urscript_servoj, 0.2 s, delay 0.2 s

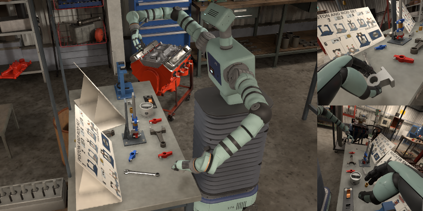R joints 118 93 -107 84 -54 97 111, 454 -337 338, -39 27 -88, 57 82 0, 25, tips 13 20 105, 20 58 105, 6 58 106. L joints 26 94 -51 79 -26 56 105, 433 473 68, -9 -54 -84, -95 29 -8, 23, tips 12 -20 104, 20 -55 105, 6 -56 106. Torso joints 217. Base. Camera 755 1500 1074, -18 -83 -53, -97 22 -2
servoj([2.0578, 1.6312, -1.8637, 1.4634, -0.9399, 1.6898, 1.9368]) # right
rq_move(175) # right
set_thumb([0.013, 0.020, 0.105]) # right
set_index([0.020, 0.058, 0.105]) # right
set_middle([0.006, 0.058, 0.106]) # right
servoj([0.4584, 1.6371, -0.8988, 1.3764, -0.4530, 0.9775, 1.8256]) # left
rq_move(183) # left
set_thumb([0.012, -0.020, 0.104]) # left
set_index([0.020, -0.055, 0.105]) # left
set_middle([0.006, -0.056, 0.106]) # left
set_torso([0.217])
set_base([0.000, 0.000, 0.0000])

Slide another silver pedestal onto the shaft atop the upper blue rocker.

servoj([2.0581, 1.6320, -1.8637, 1.4642, -0.9400, 1.6897, 1.9370]) # right
rq_move(174) # right
set_index([0.020, 0.059, 0.105]) # right
servoj([0.5841, 1.5708, -0.9027, 1.2709, -0.6575, 1.2745, 1.6177]) # left
rq_move(230) # left
set_thumb([0.014, -0.039, 0.099]) # left
set_index([0.019, -0.046, 0.103]) # left
set_middle([0.005, -0.046, 0.102]) # left
set_base([0.000, 0.000, 0.0001])
